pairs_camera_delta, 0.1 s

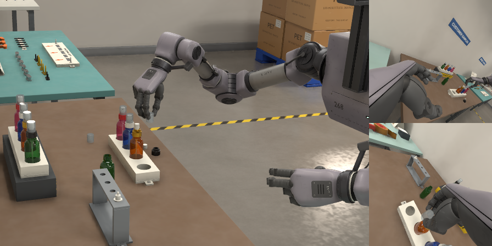R -105 -28 1792, -6 94 35, -62 24 -75, 17, tips 15 30 124, 22 62 125, 5 62 125, -12 43 56, -28 40 51. L 230 112 1276, -27 -1 96, 96 -4 27, 63, tips 15 -8 124, 24 -85 125, 5 -85 125, -11 -41 66, -27 -38 59. Base. Camera 787, 5 -94 -35

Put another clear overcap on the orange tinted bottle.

R: position x=-6 y=-3 z=+1 rotation rx=+0.2 ry=-2.8 rz=-1.0 grip=-14 thumb thumb_x=+1 thumb_y=+12 thumb_z=-3 index index_x=-1 index_y=-7 index_z=-2 middle middle_x=+0 middle_y=-7 middle_z=-3 ring ring_x=+0 ring_y=-1 ring_z=+1 little little_x=+0 little_y=+0 little_z=+0 | L: position x=+0 y=+0 z=+0 grip=+1 thumb thumb_x=+0 thumb_y=-1 thumb_z=+0 index index_x=+0 index_y=+0 index_z=+0 middle middle_x=+0 middle_y=+0 middle_z=+0 ring ring_x=+0 ring_y=+0 ring_z=-1 little little_x=+0 little_y=+0 little_z=-1 | base forward=+0 left=+0 turn_left=+0.0
